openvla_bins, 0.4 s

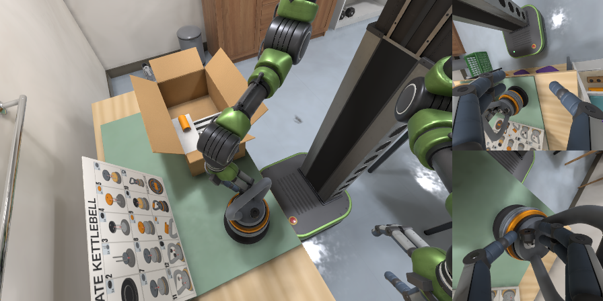R 48 119 663, 52 61 60, 74 4 -67, 33, tips 0 -26 145, 12 25 146, -12 25 146. L 334 215 452, 2 14 99, 8 99 -14, 70, tips 0 44 145, 12 -43 147, -12 -43 147. Base. Camera 776, -5 -55 -83

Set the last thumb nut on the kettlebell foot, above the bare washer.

128 129 128 128 128 128 53 128 131 128 128 125 128 128 125 128 128 128 128 128 128 128 142 128 128 128 128 128 128 128 128 128 128 128 128
